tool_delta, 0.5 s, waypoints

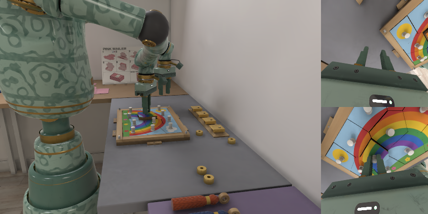R -62 303 954, -1 100 1, -38 0 -93, 14. L 16 272 1149, -1 100 -1, -73 -1 -68, 36. Base. Camera 357, 0 29 96, 100 1 0

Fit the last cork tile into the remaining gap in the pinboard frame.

R501500512500500500486 L500500500 B500500500
